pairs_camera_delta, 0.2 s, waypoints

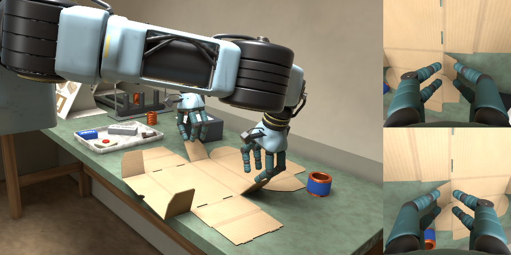R 164 107 900, -18 85 50, -53 -51 68, 22, tips 19 -20 132, 19 18 131, -19 17 131, -19 -20 132. L 7 26 1119, 10 99 12, -55 -5 84, 21, tips 19 19 131, 19 -18 131, -19 -18 131, -19 19 131. Base. Camera 454, 4 -95 -32

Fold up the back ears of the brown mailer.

R: position x=-26 y=-20 z=+34 rotation rx=+3.2 ry=-0.6 rz=+2.3 grip=-7 thumb thumb_x=+0 thumb_y=+7 thumb_z=-2 index index_x=+0 index_y=+1 index_z=+0 middle middle_x=+0 middle_y=+0 middle_z=+0 ring ring_x=+0 ring_y=+8 ring_z=-2 | L: position x=+26 y=+7 z=-39 rotation rx=-3.5 ry=+0.5 rz=-1.8 grip=-6 thumb thumb_x=+0 thumb_y=-7 thumb_z=-2 index index_x=+0 index_y=+0 index_z=+0 middle middle_x=+0 middle_y=+0 middle_z=+0 ring ring_x=+0 ring_y=-7 ring_z=-2 | base forward=+0 left=+0 turn_left=+0.0
